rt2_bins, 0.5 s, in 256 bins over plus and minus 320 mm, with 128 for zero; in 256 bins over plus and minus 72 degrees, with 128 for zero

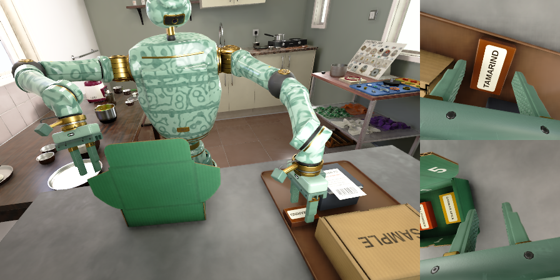R 556 -230 162, 35 17 -92, 1 -98 -18, 34. L 662 350 47, 9 1 -100, -99 -10 -9, 65. Base. Camera 1055 114 509, -87 1 -50, 5 100 -7

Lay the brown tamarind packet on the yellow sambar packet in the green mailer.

0 128 128 128 128 128 128 177 128 128 120 128 128 128 105 128 128 128
